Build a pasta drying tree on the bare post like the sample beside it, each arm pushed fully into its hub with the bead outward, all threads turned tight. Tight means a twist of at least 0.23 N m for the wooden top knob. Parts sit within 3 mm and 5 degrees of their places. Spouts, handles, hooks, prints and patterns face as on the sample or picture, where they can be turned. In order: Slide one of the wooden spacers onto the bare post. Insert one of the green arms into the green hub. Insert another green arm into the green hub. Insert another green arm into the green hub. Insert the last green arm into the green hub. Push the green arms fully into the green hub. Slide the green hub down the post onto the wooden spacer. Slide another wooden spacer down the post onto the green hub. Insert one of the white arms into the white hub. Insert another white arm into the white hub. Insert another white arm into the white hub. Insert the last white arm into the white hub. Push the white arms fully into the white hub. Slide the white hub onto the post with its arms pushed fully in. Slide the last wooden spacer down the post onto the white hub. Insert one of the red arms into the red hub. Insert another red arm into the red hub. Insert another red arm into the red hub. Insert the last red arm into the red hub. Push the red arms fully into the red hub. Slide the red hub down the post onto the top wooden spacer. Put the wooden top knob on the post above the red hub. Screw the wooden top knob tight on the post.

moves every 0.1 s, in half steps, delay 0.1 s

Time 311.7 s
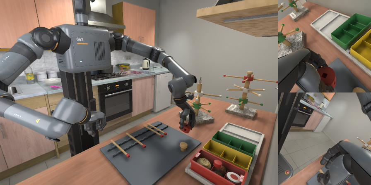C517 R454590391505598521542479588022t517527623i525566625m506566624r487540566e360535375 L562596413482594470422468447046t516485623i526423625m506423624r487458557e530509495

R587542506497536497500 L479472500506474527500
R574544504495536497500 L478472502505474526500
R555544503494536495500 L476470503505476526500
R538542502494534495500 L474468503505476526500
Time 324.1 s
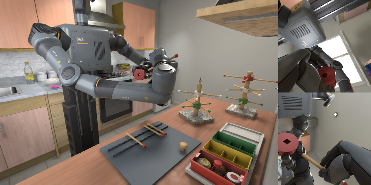C517 R524516416537529588463417542002t517538623i524556625m506556624r486542557e437527386 L502532426457518412589524461046t518485623i526423625m506423624r486457556e513530537

R492506515498498501500e491504492 Lt504459487
R489508513500498500500e490506493
R488506510500498500500e490506493
R492504507e491502492
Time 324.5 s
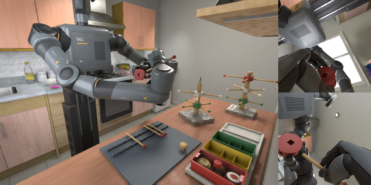C517 R522517419535530589461418543002t517538623i524556625m506556624r486542557e435528384 L502532426457518412589524461046t517485623i526423625m506423624r486457556e513530537

R496502501e496498493
hold
hold
R498500501499498498500
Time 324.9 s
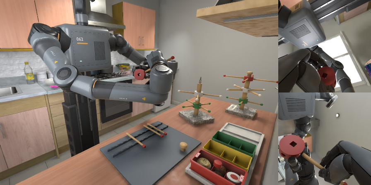C517 R522518419535530589461418543002t517538623i524556625m506556624r486542557e434528383 L502532426457518412589524461046t517485623i526423625m506423624r486457556e513530537

R497500503
R495502504498498499500
R492504502
R490504501
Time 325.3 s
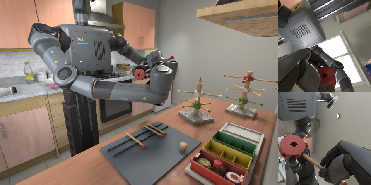C517 R521518420534531589460419543002t517538623i524556625m506556624r486542557e434528383 L502532426457518412589524461046t517485623i526423625m506423624r486457556e513530537

R490504501
R490504503
R492504502
R492506502500498500500
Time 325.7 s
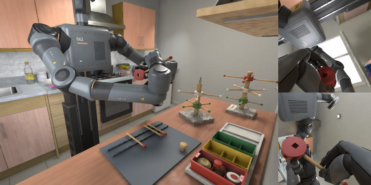C517 R519519420534530589460419543002t517538623i524556625m506557624r486542557e432529382 L501532426456518412589524461046t517485623i526423625m506423625r486457556e513530537

hold
hold
hold
R492504502 Lt502459487m500521493
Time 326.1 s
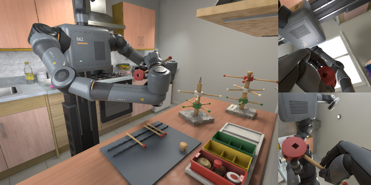C517 R519519420534530589459419543002t516538623i524556625m506557624r486542557e432530382 L501532427456518412589524461046t518485623i526422625m506423625r486457556e513530537

hold
R494510500503500510500
R498514499505502517500
R499516498506504521500
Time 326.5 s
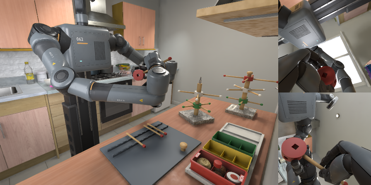C517 R519520420533530589463417542002t516538623i524556625m506557624r486542557e431530382 L501532427456518412589524461046t517484623i526422625m506422625r486457556e513530537

R499512498505502517500
R494504502500498500500
R492496507493496483500
R488490510490494474500
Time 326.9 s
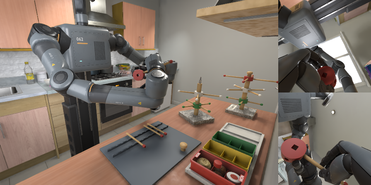C517 R519520420533531589466416542002t516538623i524556625m506556624r486542557e431531382 L501532427456518412589524460046t516484623i526422625m506422625r486457556e513530537

R486488508490494472500
R486490508489494476500
R489494505493494481500
R494504502499498498500
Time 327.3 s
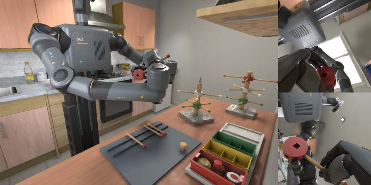C517 R517517421535530589450426545002t516538623i524556625m506556624r486542557e432529381 L501532427456518412589524461046t516484623i526422625m506422625r486457556e513530537

R499512498504502513500
R501516498507502523500
R503516495509502523500t509536481i498475488m500482490
R501510498
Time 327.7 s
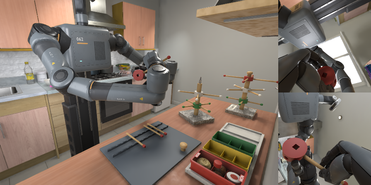C517 R518519420534530589460419543002t516538623i524556625m506557624r486542557e431530382 L501532427456518412589524461046t517484623i526422625m506422625r486457556e513530537

R499502502500500500500
R501496502496498495500
R502496501
R502498501
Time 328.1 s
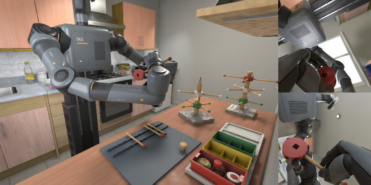C517 R519519420533531589460419543002t517538623i524556625m506556624r486542557e432530382 L501532426456518412589524461046t516484623i526422625m506422625r486457556e513530537

R500500500499500498500
Lt505460487m500523492
hold
Rt506528487i498481491m500487493
R500500500t502510497i499493498m500495498
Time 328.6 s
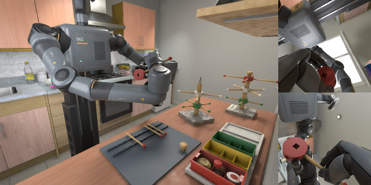C517 R519519420534530589459419543003t518537623i524556626m506556624r486542557e432529382 L502532426456518412589524461046t517484623i526422625m506422625r486457556e513530537

Rt500499500i500501500m500501500
Rt500499500i500501500m500501500
Rt500499500i500501500m500502500
R496496495t500499499i500502499m500502499
R494494487t500495499i501507499m500505499r500499501
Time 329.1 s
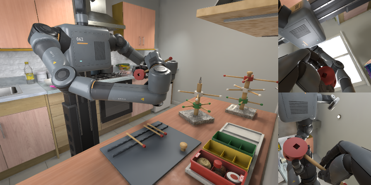C517 R519519420533531589459419543008t517534623i525559626m506559624r486542557e432529382 L502532426457518412589524461045t517484623i526422625m506422625r486457556e513530537

R490490474499502502500t500491500i501511499m500508500r500499505
R485490463497504505500t500493501i501508500m500506501r500498506
R479498456493510510500t500497501i500502500r500499506 L500502500497500497500
R475510457489518518500r500499505 L502506501493502492500
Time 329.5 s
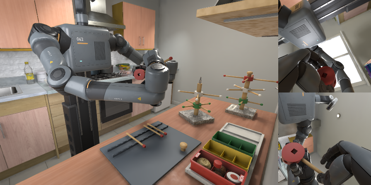C517 R516518413536535587465419547024t517527624i525568625m506566625r487540563e428529377 L502532427457518412589523461045t517484623i526422625m506422625r486457556e513530537

R472530460486522523500 L507512504489502484500
R472550467484522525500r500500502 L510518505485502477500
R471568473484522525500 L508512500484502473500
R472580481484522525500 L503502495485500475500
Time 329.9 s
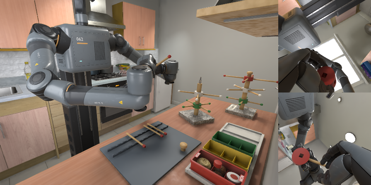C517 R511528405542551575488421560023t517527624i525566625m506566625r487540566e414532371 L504535427458515411591505458045t517484623i526422625m506422625r486457556e513529537

R471590487484522525500 L498496494488498481500
R471596492482522524500e437522497 L497496497494498487500
R470598498482522524500 L498498501498500492500
R473600501484522523500
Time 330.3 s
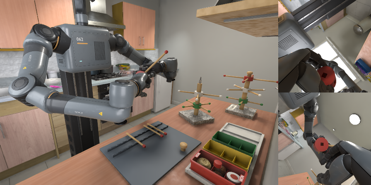C517 R505546402543566562510428569023t517527624i525566625m506566625r487540566e403535370 L504534426460514410591493459045t517484623i526422625m506422625r486457556e514529538

R475602507484522523500
R476602511484522523500
R477600513484522525500
R477598515484522525500
